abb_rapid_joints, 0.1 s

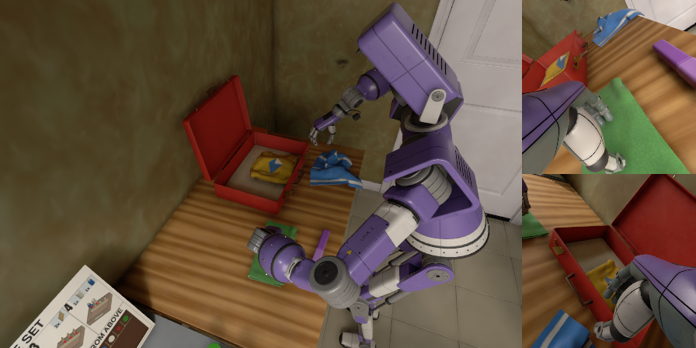R joints 29 94 -30 138 56 -41 37, 361 -264 203, -1 0 -100, 92 40 -1, 37, tips 15 21 124, 21 72 125, 4 73 125, -12 73 121. L joints 64 55 -73 88 106 -50 -74, 418 195 28, 0 -3 -100, -7 100 -3, 52, tips 15 -13 124, 21 -80 125, 4 -80 125, -12 -81 121. Torso joints 484. Base. Camera 202 823 1009, 28 -68 -67, -94 -35 -3
T_ROB_R: MoveAbsJ [29.4,94.3,-30.4,137.9,55.9,-41.3,36.8], vmax, fine, tool0;
T_ROB_R: g_MoveTo 36.8;
T_ROB_R: Set_thumb [15.3,20.8,124.5];
T_ROB_R: Set_index [21.3,72.3,125.0];
T_ROB_R: Set_middle [4.2,72.8,125.3];
T_ROB_R: Set_ring [-12.4,72.6,121.3];
T_ROB_L: MoveAbsJ [64.0,55.2,-73.5,88.2,105.5,-49.6,-73.6], vmax, fine, tool0;
T_ROB_L: g_MoveTo 51.9;
T_ROB_L: Set_thumb [14.9,-13.3,124.5];
T_ROB_L: Set_index [21.1,-80.0,125.4];
T_ROB_L: Set_middle [4.2,-80.3,125.1];
T_ROB_L: Set_ring [-12.2,-80.7,121.2];
Set_torso [483.7];
Set_base [0.0,0.0,0.0];

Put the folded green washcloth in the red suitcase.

T_ROB_R: MoveAbsJ [29.4,94.2,-30.3,137.9,56.0,-41.5,36.7], vmax, fine, tool0;
T_ROB_R: Set_thumb [15.3,20.6,124.5];
T_ROB_R: Set_index [21.3,72.7,125.2];
T_ROB_R: Set_middle [4.1,73.2,124.7];
T_ROB_R: Set_ring [-12.4,72.6,121.2];
T_ROB_L: MoveAbsJ [63.4,54.2,-74.1,86.4,106.0,-48.7,-75.3], vmax, fine, tool0;
T_ROB_L: Set_thumb [14.9,-12.9,124.5];
T_ROB_L: Set_index [21.1,-80.2,125.4];
T_ROB_L: Set_middle [4.3,-80.4,125.0];
T_ROB_L: Set_ring [-12.1,-80.8,121.2];
